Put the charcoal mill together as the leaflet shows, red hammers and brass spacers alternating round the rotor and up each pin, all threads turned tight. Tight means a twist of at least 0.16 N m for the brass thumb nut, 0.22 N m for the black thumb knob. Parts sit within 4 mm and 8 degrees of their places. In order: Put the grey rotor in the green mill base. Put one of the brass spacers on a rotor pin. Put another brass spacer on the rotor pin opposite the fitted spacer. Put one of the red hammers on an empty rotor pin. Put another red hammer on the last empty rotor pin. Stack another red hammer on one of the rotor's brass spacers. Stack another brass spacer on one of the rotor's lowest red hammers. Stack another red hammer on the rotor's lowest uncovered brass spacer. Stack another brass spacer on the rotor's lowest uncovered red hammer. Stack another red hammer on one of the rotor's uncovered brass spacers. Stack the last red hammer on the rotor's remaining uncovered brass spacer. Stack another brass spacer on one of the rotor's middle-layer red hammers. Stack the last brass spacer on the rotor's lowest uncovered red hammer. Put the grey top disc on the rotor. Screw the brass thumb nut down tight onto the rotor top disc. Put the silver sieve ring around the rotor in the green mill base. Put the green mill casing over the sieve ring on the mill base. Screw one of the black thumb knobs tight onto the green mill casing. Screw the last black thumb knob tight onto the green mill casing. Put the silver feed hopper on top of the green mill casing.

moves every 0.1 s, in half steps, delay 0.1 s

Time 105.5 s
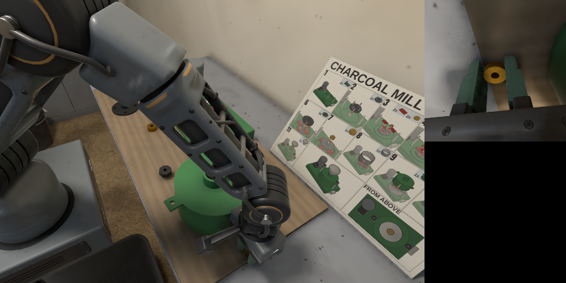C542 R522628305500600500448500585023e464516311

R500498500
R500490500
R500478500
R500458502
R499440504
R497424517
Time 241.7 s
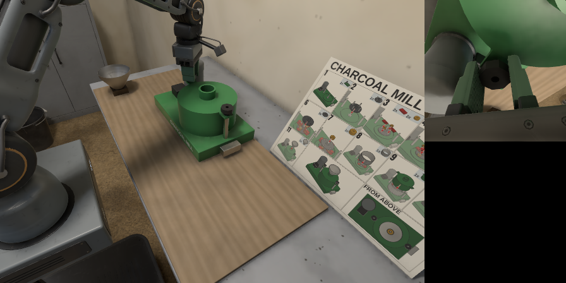C542 R483594428500600500466500406030e438514361

R500500498500618502500
R500500498500618502500
R500500498500616502500
R500500498500618500500
R500500498500618500500
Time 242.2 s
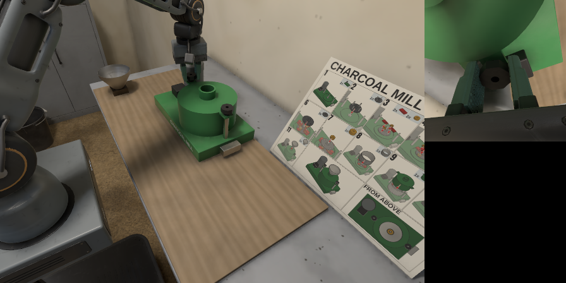C542 R483594428500600500404500473030e438514362

R500500498500618500500
R500500498502618500500
R500500498502618500500
R500500498502618500500
R500500498500618502500
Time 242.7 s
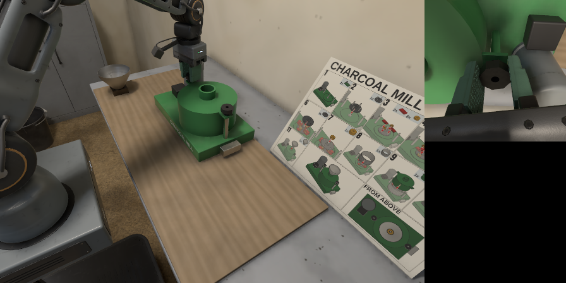C542 R483594428501600500437501578030e438514362

R500500498502618502500
R500500498502618500500
R500500498502618500500
R500500498502616500500
R500500498502618500500
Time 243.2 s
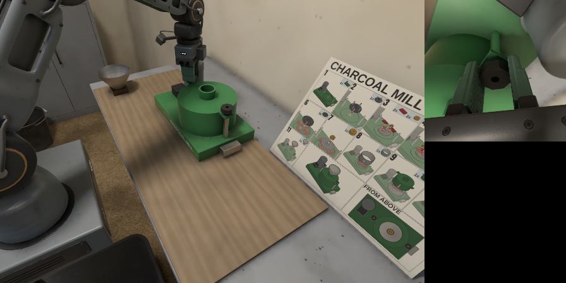C542 R483594428500600499537500593030e438514362

R500500500502618500500
R500500500502618500500
R500500500502616500500
R500500500502616500500
R500500500502618500500
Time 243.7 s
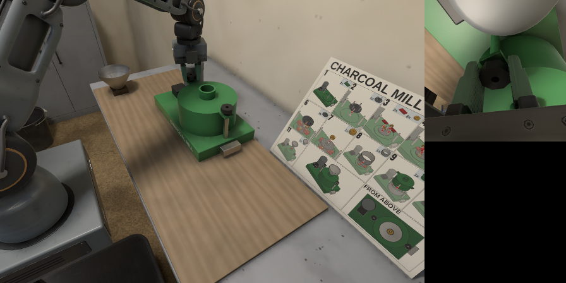C542 R483595428500600499599500514030e439514362

R500500500502594500500
R500500500502548500500
hold
hold
R500500500500500500510
